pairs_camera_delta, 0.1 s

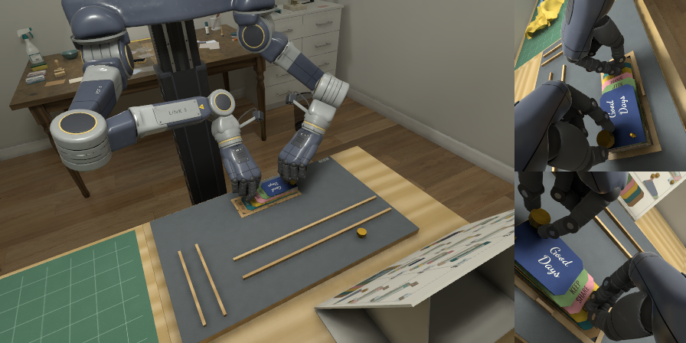R -25 61 780, -3 82 58, 56 49 -67, 0, tips 15 41 124, 23 48 125, 6 49 125, -10 43 58, -22 40 53. L 92 19 788, 6 79 61, 74 -44 50, 2, tips 5 -34 125, 25 -58 126, 7 -45 69, -10 -41 62, -22 -41 56. Base. Camera 571, -6 -79 -61

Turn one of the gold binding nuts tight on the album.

R: position x=-1 y=+4 z=+5 rotation rx=+0.2 ry=-0.4 rz=+0.3 thumb thumb_x=+1 thumb_y=+6 thumb_z=-2 index index_x=-1 index_y=+0 index_z=-1 middle middle_x=+0 middle_y=-2 middle_z=-1 ring ring_x=+0 ring_y=+0 ring_z=+0 little little_x=+0 little_y=+0 little_z=+0 | L: position x=+1 y=+1 z=+0 grip=-2 thumb thumb_x=-4 thumb_y=-1 thumb_z=+0 index index_x=+3 index_y=+1 index_z=+0 middle middle_x=+0 middle_y=+0 middle_z=+0 ring ring_x=+0 ring_y=+0 ring_z=+0 little little_x=+1 little_y=+0 little_z=-1 | base forward=+0 left=+0 turn_left=+0.0
